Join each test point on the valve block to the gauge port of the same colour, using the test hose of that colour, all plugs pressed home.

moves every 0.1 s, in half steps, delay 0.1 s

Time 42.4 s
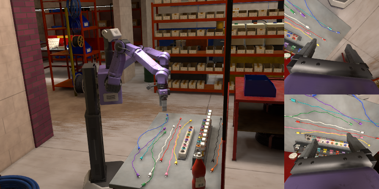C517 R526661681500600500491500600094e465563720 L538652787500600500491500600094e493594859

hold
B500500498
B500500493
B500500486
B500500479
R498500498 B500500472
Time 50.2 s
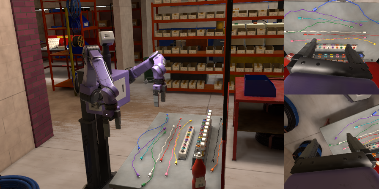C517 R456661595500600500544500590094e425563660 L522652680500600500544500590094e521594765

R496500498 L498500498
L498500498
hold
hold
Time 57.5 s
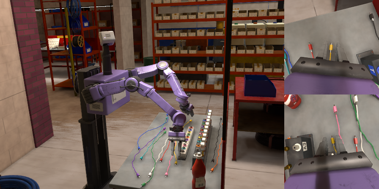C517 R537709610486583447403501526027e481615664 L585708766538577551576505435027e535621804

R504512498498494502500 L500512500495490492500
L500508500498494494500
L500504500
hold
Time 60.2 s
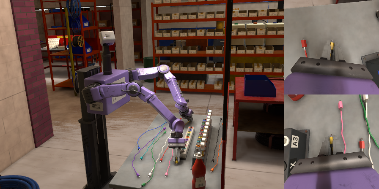C517 R538717610491577437401501516013e482620665 L584717766541577550577501436013e536625802

R512464505507508491500 L497460492506530506500
R514464507509510489500 L497462490509538507500
R514464507511512485500 L499462486511544507500
R515464509513514485500 L497462482511546507500
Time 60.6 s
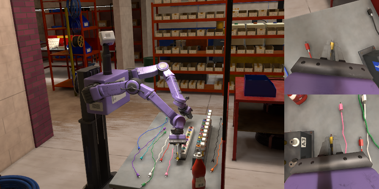C517 R540711610492580441402505520013e481615664 L584710764546577545564506424013e535620806

R515466509513514483500 L497462482512548507500
R517466511513512485500 L497464480512548505500
R517466511513512485500 L497464478514548505500
R517466513513512485500 L497466478514548503500
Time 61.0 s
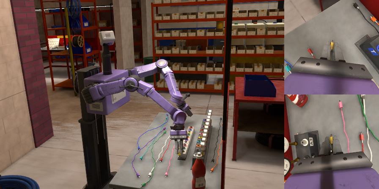C517 R543705612495585447405512528013e479611662 L584704761555576536541513410013e533615809

R517466513513514483500 L494466476514548503500
R517466513511514483500 L494466474514548503500
R519466515511514483500 L494466474518548501500
R519466515511512485500 L494466474520548501500
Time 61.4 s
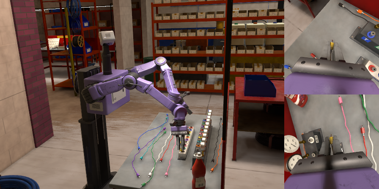C517 R546700614499589454409518537013e478606661 L583699757562574526514522403013e531611811

R519466515513512485500 L494468472522546499500
R519468515513512485500 L494468472522546499500
R519468515513514483500 L492468470522546499500
R519468515513514483500 L492470472522546499500
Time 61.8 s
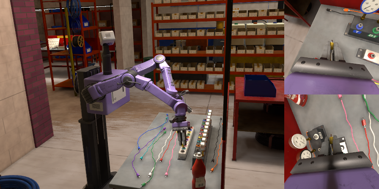C517 R549694617504591460413523544013e476603659 L582693753568571517488534407013e530606811

R519468517513514483500 L492470470522544497500
R519466519513512485500 L492470470524544494500
R519468519513512485500 L492470470524544492500
R519468517513512485500 L492470468526544492500
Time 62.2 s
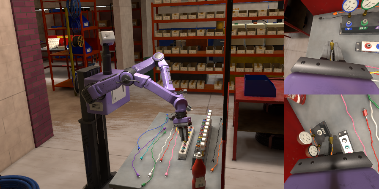C517 R552689619509593465419527552013e474601659 L581689749572569509469544416013e528603811

R519468517513512483500 L492470468524544492500
R519468519513512483500 L492472468526542492500
R519468519511512485500 L492472468526542492500
R521468521511514485500 L492472466527542490500
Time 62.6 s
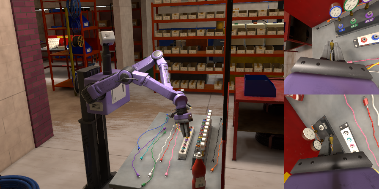C517 R556684622516595472426530560013e472597658 L579683743577564499450558436013e526598810

R521470521513514485500 L492474466529540490500
R521470521513514483500 L492476466529540490500
R521470521513512483500 L492476464529540490500
R519470521513512483500 L490476465529540490500
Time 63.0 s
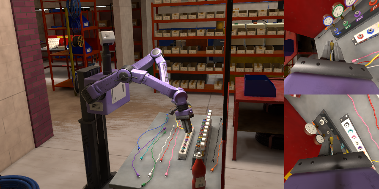C517 R559679626522595477434532568013e471595658 L578679737579561491441570460013e524593807

R520470523513512485500 L490476465531538488500
R522472525513514485500 L492478464531538488500
R522472527513514485500 L492480462531538488500
R522474527513514485500 L492482462531538488500
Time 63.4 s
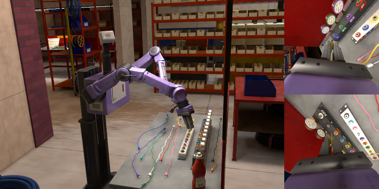C517 R563674630529594482442532575013e470593658 L577675731580558484440579486013e522589803

R522474529511512483500 L492482462531538486500
R522476527511512483500 L492484462531538486500
R522476529511512483500 L491486460531536486500
R522478531513512485500 L491486460531536486500
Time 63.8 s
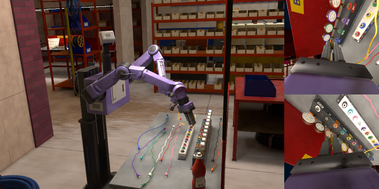C517 R566670634537592486451532581013e468591659 L575673725580555477446583514013e520585798

R522482533513512485500 L491488458531536484500
R522482533513512485500 L493490458531538484500
R522484533513514483500 L493492460531536484500
R522486535513514483500 L493492458531536484500
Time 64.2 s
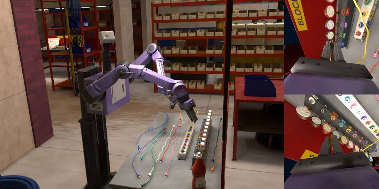C517 R570666640543589490460530587013e468590660 L574671718579553470459583539013e518582792

R520490535513514483500 L491494458533536484500
R520492537513512485500 L491494458533536484500
R520494537513512485500 L493496458533534482500
R520494537513512485500 L493498458533534482500
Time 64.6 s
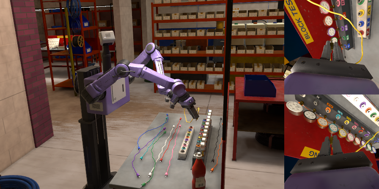C517 R573665645550586492468527591013e468588662 L573670712577552464475577558013e516580787

R518498537511512483500 L491502458533534482500
R518500537511514483500 L491502460533534484500
R518502537511514483500 L491506460535534486500
R518506535513514485500 L494508462535534486500
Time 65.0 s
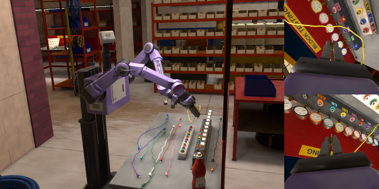C517 R577665652558581494479522595013e468587666 L572670704575552459498564577013e512578778

R518510533513512485500 L494514462537532486500
R518516531513512485500 L494520466537532488500
R516522525513512483500 L494526474537530488500
R511528519513512483500 L495532482537532488500
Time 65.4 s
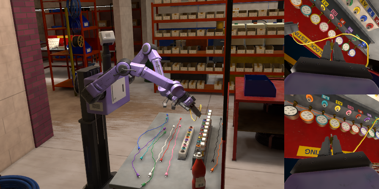C517 R580666657564577495487517598013e469588669 L571673698571556457518546587013e508578770

R507532514513512483500 L495536492537532488500
R505536508513512485500 L498540498537532488500
R504536504511512485500 L498540502535530488500
R504536502511512485500 L498542502533526488500
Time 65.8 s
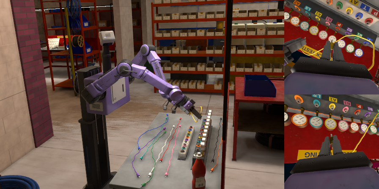C517 R581671659570571496495511599013e470590669 L571678697567559456534527590013e507579765

R502538502509510487500 L498540502529524490500
R500536502507508489500 L500540502526520492500
R500536500505506492500 L500540502520516493500
R500538500506506494500 L498540502514512495500
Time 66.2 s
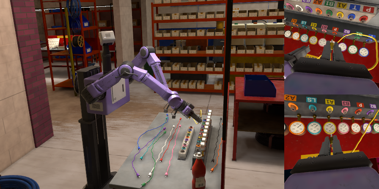C517 R582678659575566495502505600013e472593668 L570686697565564458550507587013e506582758

R500538500 L500540502510508495500
R500540500 L500538502
R500536500 L500536500
R500534500 L498534500
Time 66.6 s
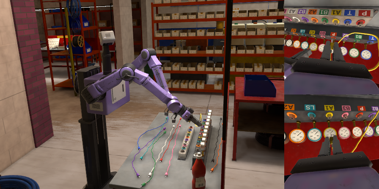C517 R582683659577564495504503600013e474596667 L571691697564564458553502585013e508585756

R500528500 L498530500
R500524500 L500524500
L500514500
hold
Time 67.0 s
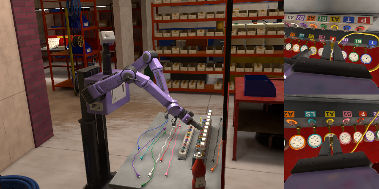C517 R582689659576564495504503600013e476600666 L570697697564564458554501584013e510589754

hold
R498500502
hold
hold
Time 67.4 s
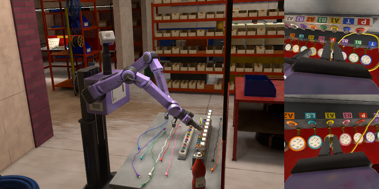C517 R582690659576564495504503600013e476600666 L570697697564564458553501584013e510589754

R500500500
hold
R500502500 L500502500
R500504500 L500504500
L500506500
R500504500
hold
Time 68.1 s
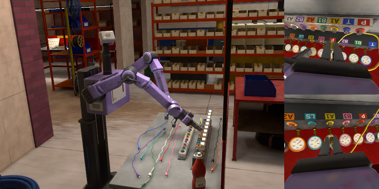C517 R582690660576564495504503600013e476600666 L570698697564564458553501584013e511590754

hold
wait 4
R500510500 L498510502502500500500
R500520500 L496520504
R498530500 L498530504
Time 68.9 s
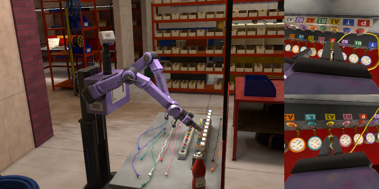C517 R582691660576564495504503600013e476600666 L570699697564564458553501584013e511590754

R500530500 L500530502
R500528500 L500528502
R500522500 L500522500
R498520500 L500520500
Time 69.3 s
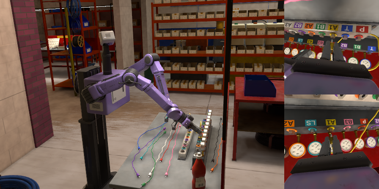C517 R582696659576564495504503600013e478604666 L570703698564565459553501585013e513594753

R498518500 L500518500
R500512500
L498512500502502502500
hold
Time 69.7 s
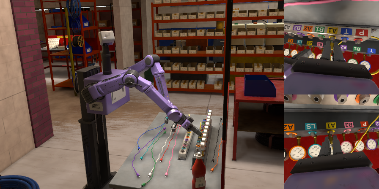C517 R582698660577564495504503600013e478606665 L570706698565564459553501585013e514596752

hold
hold
R500518498500500504500 L500516500502500504500
R500526498 L500522500502500506500
R502534498500500506500 L500528502504500506500
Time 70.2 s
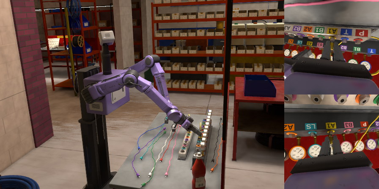C517 R582698660577564495504503600013e479606665 L570706698565564459554500584013e514596752

R502536498 L500532502505500508500
R502536498501500508500 L502532502
hold
hold
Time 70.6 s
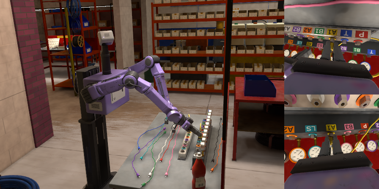C517 R582700660577564495504503600013e479608665 L570707698564564459554501584013e515598752

hold
R500514498500500504500 L500512500502500504500
R500504500500500502514 L500504500502500502514
R500500500 L498502500
L500500500500500500500
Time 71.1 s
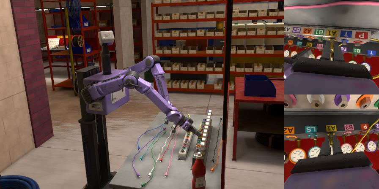C517 R581701660577564495504503600027e479607665 L570708698564565459554501584027e514597752

hold
R494494502 L496494502500500500500
R488492501498500502500 L494496504502500504500
R476488500498500506500 L488494507504500506500
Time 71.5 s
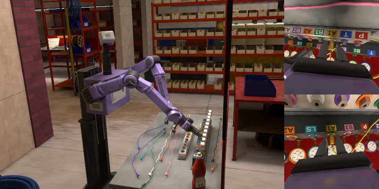C517 R581700660577564495504503600027e479607665 L570707698564565459554501584027e514597752

R454472501 L479486513504502506500
R436456500499498508500 L469478520504504506500
R422440495493490512500 L462472525509514507500
R415432484485484521500 L456470529515522513500
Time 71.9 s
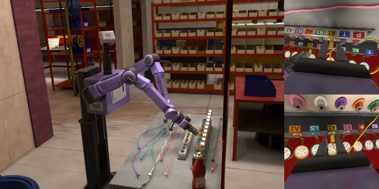C517 R574695660574567494504504600027e474596666 L567705700561568460555500584027e512592754

R416424469480478529500 L456466533521530519500
R423422455476474534500 L456464535523536521500
R440428434474472536500 L460462539525538520500
R460440412474472536500 L465460540527538520500
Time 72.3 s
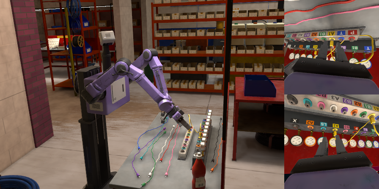C517 R562684656566575495492513599027e465585665 L560700705550576459566498575027e510584760

R485460393474472538500 L471460544531536518500
R504478379474472538500 L477458546533536516500
R520494376474472536500 L481458547537534514500
R528504378474474536500 L485458551539532511500
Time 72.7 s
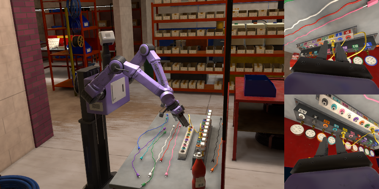C517 R558676638548587492470525592027e462586654 L554693713531588464582494556027e502575767

R530510380474474534500 L488458555543528511500
R526514380474474534500 L494462559543526509500
R506522381474474534500 L502474562545524509500
R482530385474472534500 L512490563545524511500
